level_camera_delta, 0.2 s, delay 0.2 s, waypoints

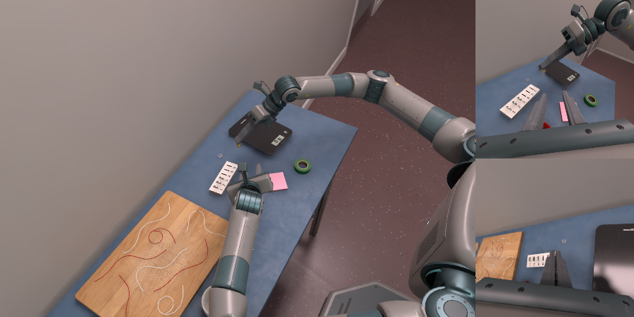R -13 936 893, -63 76 -14, 49 52 70, 2. L 32 917 733, 7 51 86, 93 -34 12, 38. Base. Camera 1049, -1 76 65, 100 2 0

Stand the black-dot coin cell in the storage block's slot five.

R463520445541495500498 L496523396482483512500 B500500500
